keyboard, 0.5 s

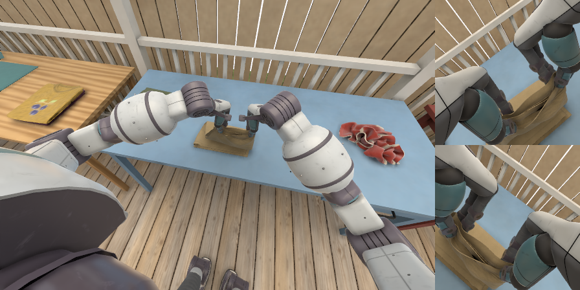R 140 536 454, -6 100 0, 2 0 100, 0, tips 19 39 153, 29 55 152, 6 57 152. L 20 536 474, 6 100 -2, -41 0 -91, 0, tips 22 -40 153, 30 -60 154, 4 -58 153. Base. Head 22 55. Camera 1508, 0 82 57, 100 0 0

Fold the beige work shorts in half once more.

R> d15 r54 w73 L> d16 r53 w74
